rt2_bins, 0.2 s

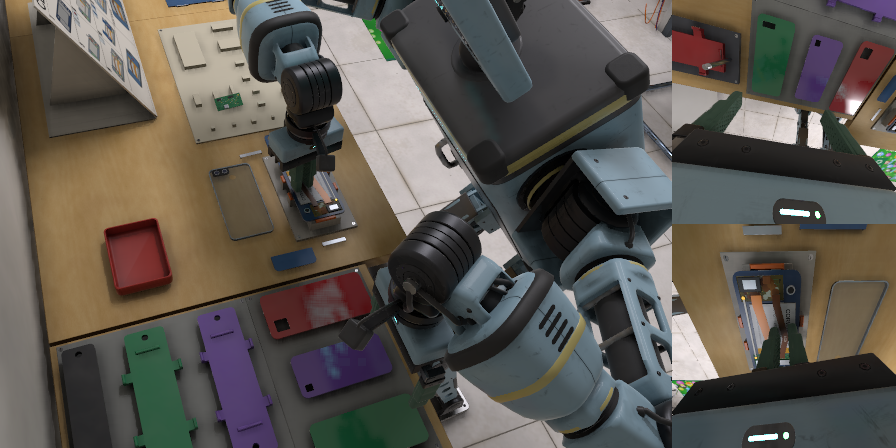R 375 -63 43, 1 -1 -100, 98 21 1, 12. L 392 327 154, 0 0 -100, 0 -100 0, 110. Base. Camera 654 612 867, -29 -55 -79, -93 35 9

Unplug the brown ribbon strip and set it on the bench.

0 128 128 128 128 128 128 226 128 128 128 128 128 128 0 128 128 128
